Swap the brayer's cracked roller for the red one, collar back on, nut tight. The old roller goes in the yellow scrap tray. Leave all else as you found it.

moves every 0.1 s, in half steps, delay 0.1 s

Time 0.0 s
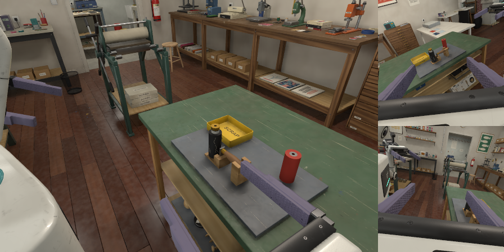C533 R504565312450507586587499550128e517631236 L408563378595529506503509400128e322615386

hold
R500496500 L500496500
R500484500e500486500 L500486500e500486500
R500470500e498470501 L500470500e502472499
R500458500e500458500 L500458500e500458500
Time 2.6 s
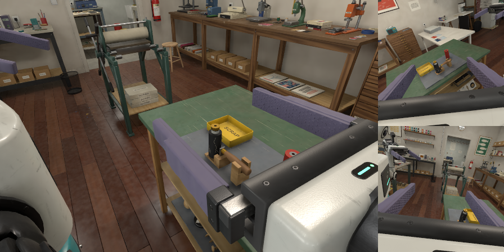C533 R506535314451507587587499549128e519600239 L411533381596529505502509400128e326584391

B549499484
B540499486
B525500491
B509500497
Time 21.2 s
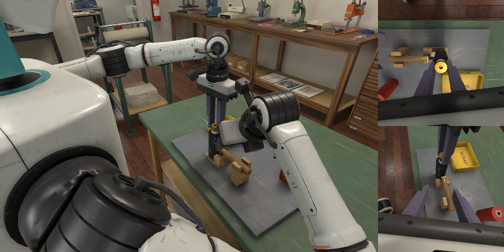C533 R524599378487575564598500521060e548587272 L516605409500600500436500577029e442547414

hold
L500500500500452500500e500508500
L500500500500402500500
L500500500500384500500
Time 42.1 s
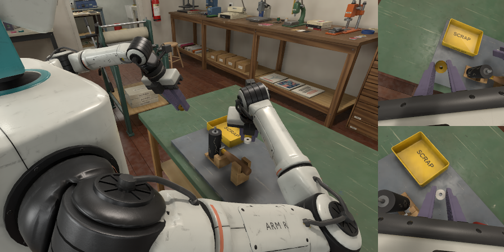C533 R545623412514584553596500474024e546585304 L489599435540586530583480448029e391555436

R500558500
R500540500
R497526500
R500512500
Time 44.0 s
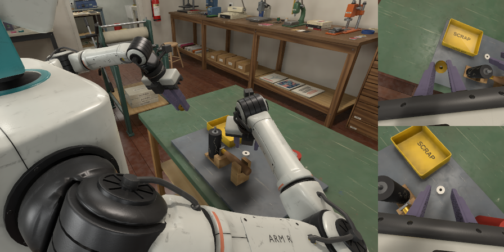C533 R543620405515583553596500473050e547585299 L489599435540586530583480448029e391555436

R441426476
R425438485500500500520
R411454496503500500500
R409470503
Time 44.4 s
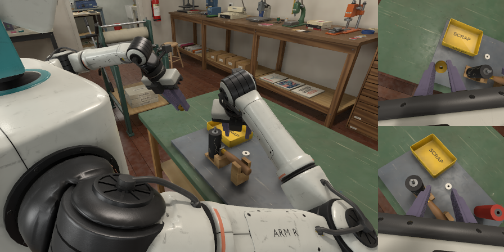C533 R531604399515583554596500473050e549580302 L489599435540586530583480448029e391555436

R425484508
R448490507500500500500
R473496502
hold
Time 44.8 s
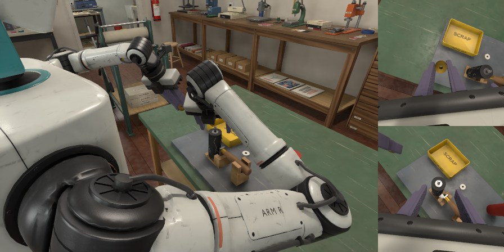C533 R514599401515582555596500473070e545580312 L489599435540586530583480448029e391555436

R500500500
hold
R501502502
R503518513
R508538525
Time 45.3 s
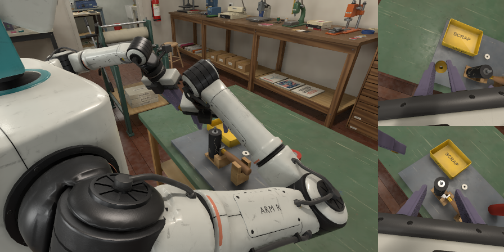C533 R514599401515582555596500473070e545580312 L489599435540586530583480448029e391555436

R510554536
R512562542
R510552536
R506534523
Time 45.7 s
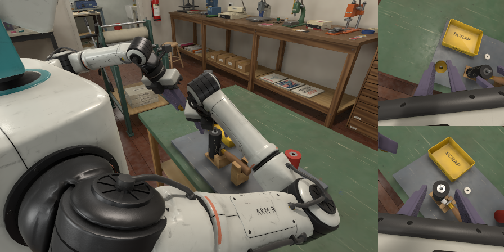C533 R516610408515582555596500473070e543584313 L489599435540586530583480448029e391555436

R502514512
R500504503
hold
hold
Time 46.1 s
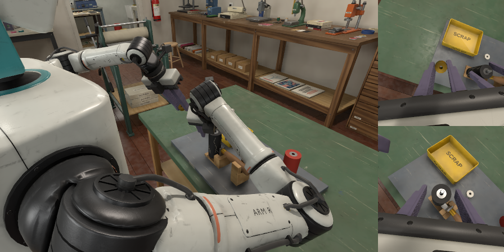C533 R516614411515582555596500473070e542586313 L489599435540586530583480448029e391555436

hold
R500500500500500500460
R500500500500500500460
R500500500500500500460
hold
R500500500500500500460
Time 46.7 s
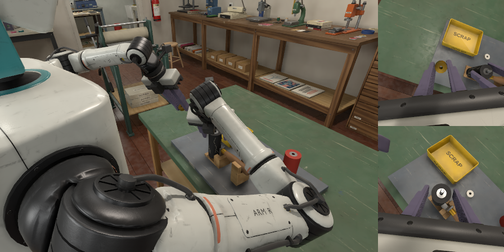C533 R516614411515582555596500473049e542586313 L489599435540586530583480448029e391555436

R500500500500500500460
R500500500500500500490
R500500500500500500490
R500500500500500500490
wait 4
R500484500
R500468500
R498450501
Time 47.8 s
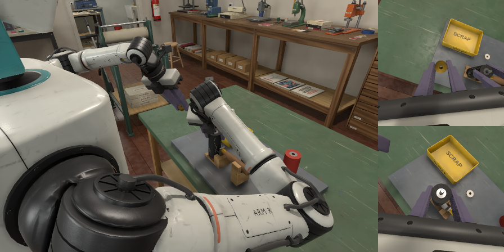C533 R517614411515582555596500473043e542585313 L489599435540586530583480448029e391555436

R497440500
R500434500
R500436500
R500438500
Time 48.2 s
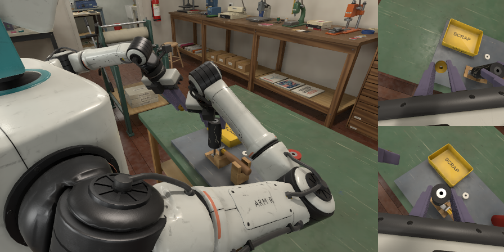C533 R516600411515582555596500473043e543578318 L489599435540586530583480448029e391555436

R500436500e498472523
R500436500
R500438500e506458516
R500446500e512448508
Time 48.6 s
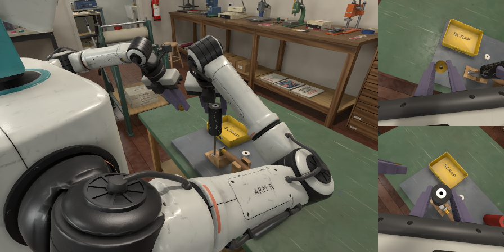C533 R516588411515582555596500473043e543573322 L489599435540586530583480448029e391555436

R500458500e508458506
R500476500
hold
R500498500
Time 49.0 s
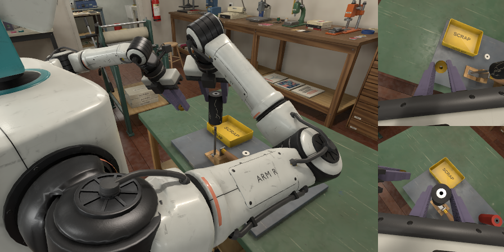C533 R516579411515582555596500473043e544565324 L489599435540586530583480448029e391555436

hold
R503498503
R510500518
R519500539502502499500
R533498561
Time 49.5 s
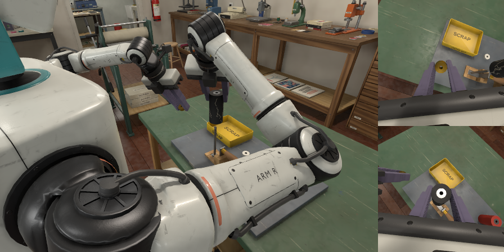C533 R518579414515582555596500473043e543564325 L489599435540586530583480448029e391555436

R541498577502504499500
R545504585
R545514585503504500500
R542534575503504500500
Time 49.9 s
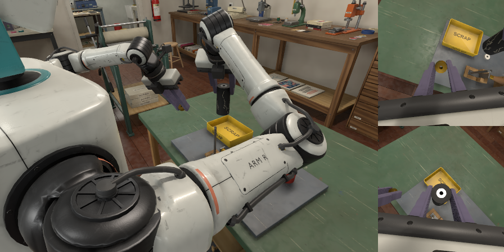C533 R525580428517582554596500471043e540561331 L489599435540586531583480448029e391555436

R534556563
R524574545502502499500
R515588527
R505594512
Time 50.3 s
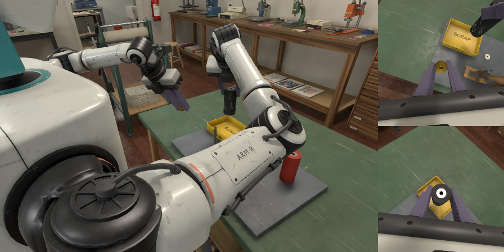C533 R533593443518582554595500469043e534564336 L489599435540586530583480448029e391555436

R501594502
R502576499
R499554498
R499534498
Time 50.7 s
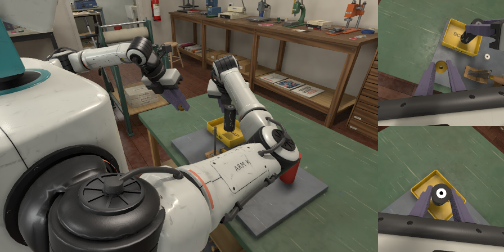C533 R534610443518582555595500469043e533571334 L489599435540586530583480448029e391555436

R499524498
R500512500
R500504500500500500527
hold
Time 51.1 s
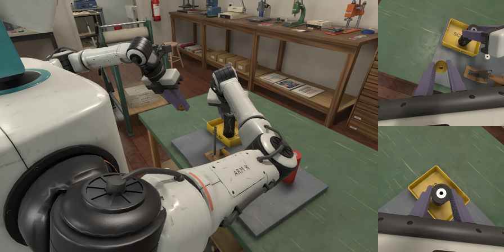C533 R534616443518582555595500469043e533574333 L489599435540586530583480448029e391555436

hold
hold
hold
hold
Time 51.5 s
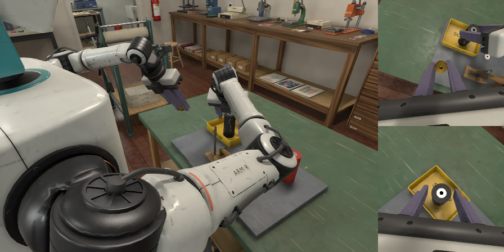C533 R534616443518582555595500469070e533574333 L489599435540586530583480448029e391555436

hold
hold
R498480494
R497456487
R496430477
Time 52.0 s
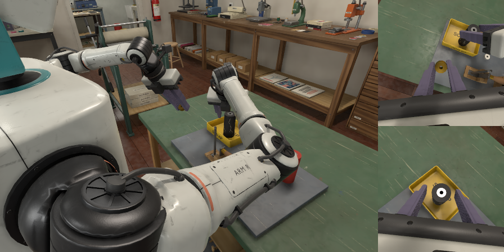C533 R533613443518582555595500469070e533574333 L489599435540586530583480448029e391555436

R499422464500502500500e519478489
R512436443498508501500
R528464422498514501500
R542486410498516501500
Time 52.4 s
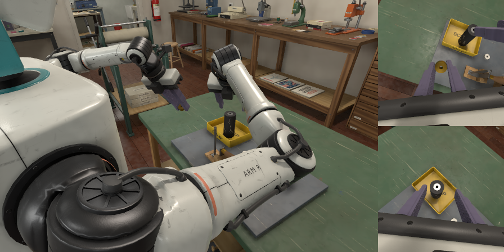C533 R535599433520582554594500465070e538570329 L489599435540586530583480448029e391555436

R547500406497516500500
R547506406497518500500
R547508406498518501500
R547506406498518501500
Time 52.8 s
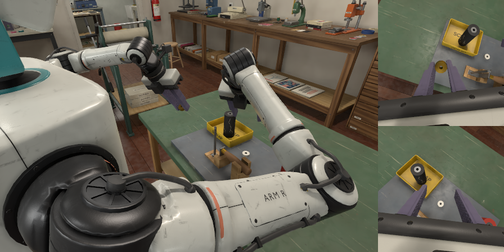C533 R545598413527582551589500454070e547572315 L489599435540586530583480448029e391555436

R545506405498518501500
R547506406498518501500
R548506405497518500500
R547506406497518500500
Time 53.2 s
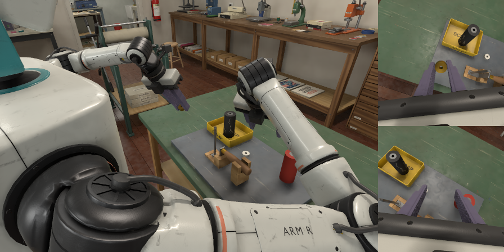C533 R555599392533582547582500442070e553574297 L489599435540586530583480448029e391555436

R542506413498516501500
R534504432500514500500
R524502454500510500500
R511502475
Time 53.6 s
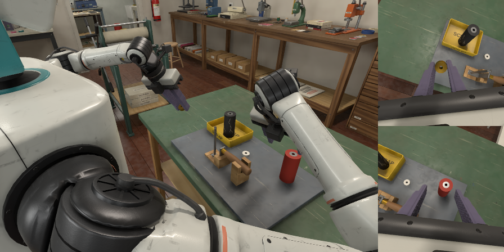C533 R563600376538582543575500434070e554572280 L489599435540586530583480448029e391555436

R504500492
hold
hold
R506512508
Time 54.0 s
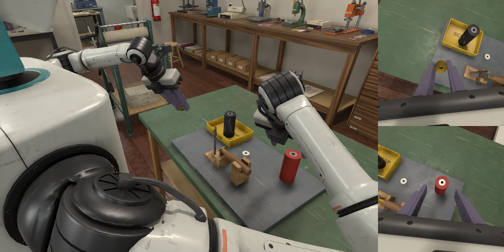C533 R564600374538582543574500433070e554572277 L489599435540586530583480448029e391555436

R514528514
R522546523
R529556528
R529556528
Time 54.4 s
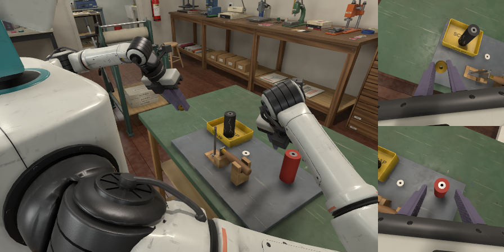C533 R567607377538582542574500433070e554574278 L489599435540586530583480448029e391555436

R526548525
R518534519502502499500
R510522512
R505510506
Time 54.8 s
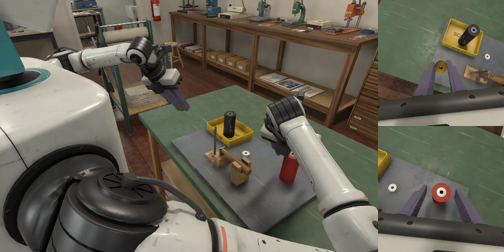C533 R572616382539582542574500432070e552578281 L489599435540586530583480448029e391555436

hold
hold
R500500500500500500460
R500500500500500500460
R500500500500500500460
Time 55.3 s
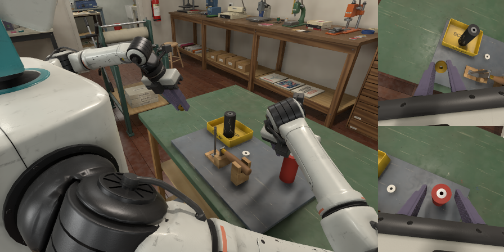C533 R573617383539582542574500432070e552579281 L489599435540586530583480448029e391555436

R500500500500500500460
R500500500500500500460
R500500500500500500490
R500500500500500500490
R500500500500500500490
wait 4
R500476500
R500448500
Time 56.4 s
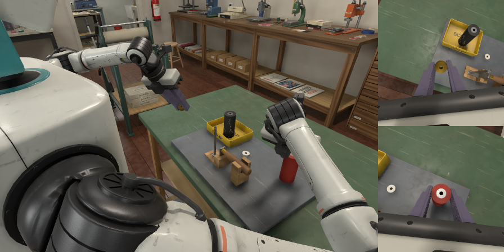C533 R573617383539582543574500432043e552579281 L489599435540586530583480448029e391555436

R500418500
R498402501
R493394504500498500500
R484396508500496500500
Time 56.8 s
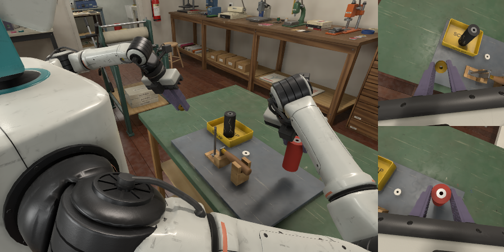C533 R573599383539582543574500432043e555571286 L489599435540586530583480448029e391555436

R463410518500490500500
R440426532500486500500
R421452540498482501500
R408476546498478501500
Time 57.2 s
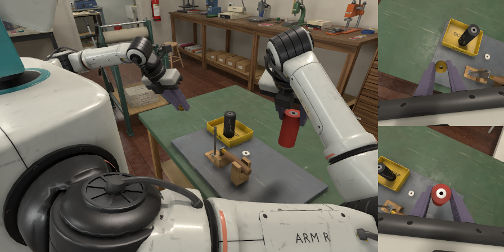C533 R565582387535582545578500438043e555566294 L489599435540586530583480448029e391555436

R403492550500476500500
R402498551500476500500
R400498549500476500500
R402498548500476500500
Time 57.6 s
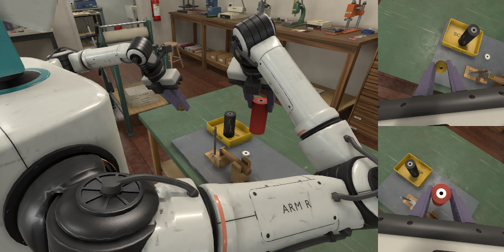C533 R542579398526583550589500454043e551564310 L489599435540586530583480448029e391555436

R404500547503476500500
R408498546503478500500
R426498536503482500500
R448498525503488500500
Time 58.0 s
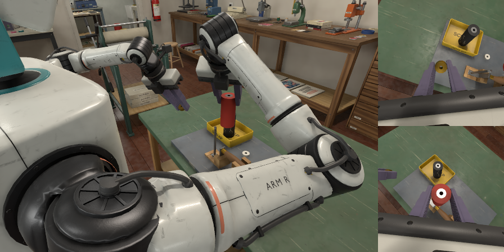C533 R523579407519582554595500467043e547564319 L489599435540586531583480448029e391555436

R475500513500494500500
R493500504500498500500
R500498500
hold
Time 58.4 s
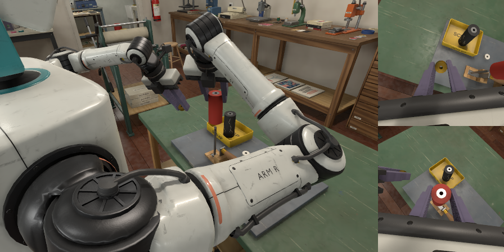C533 R516579411516582555596500473043e545563323 L489599435540586530583480448029e391555436

hold
hold
R500516500
R501530502
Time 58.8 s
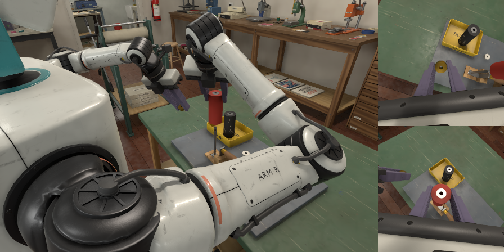C533 R516580411516582555596500473043e545564323 L489599435540586530583480448029e391555436

R501528502
R502516499
R499512498
R499512498
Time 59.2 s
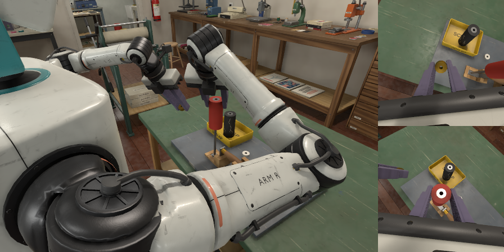C533 R517584411516582555596500473043e545566322 L489599435540586530583480448029e391555436

hold
R500500500
hold
hold
R500518500
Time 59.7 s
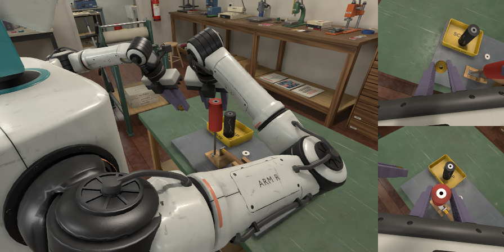C533 R517586411516582555596500473043e545567321 L489599435540586530583480448029e391555436

R500540500
R500558500
R499566498
R499568498
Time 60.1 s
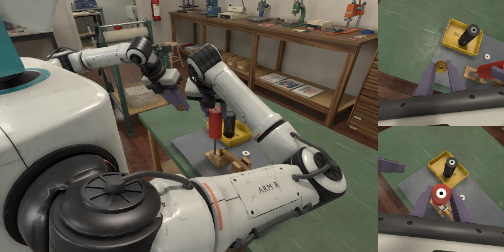C533 R517595411516582555596500473043e545571319 L489599435540586530583480448029e391555436

R499568498
R500562500
R500552500
R500538500
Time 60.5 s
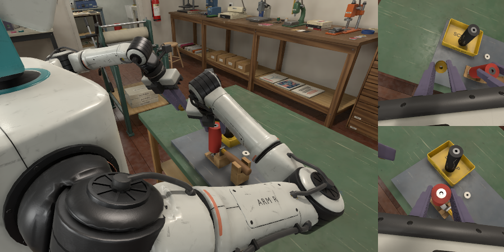C533 R517610411516582555596500473043e544579315 L489599435540586530583480448029e391555436

R499526498
R499512498
R500504500500498500519
R500500500
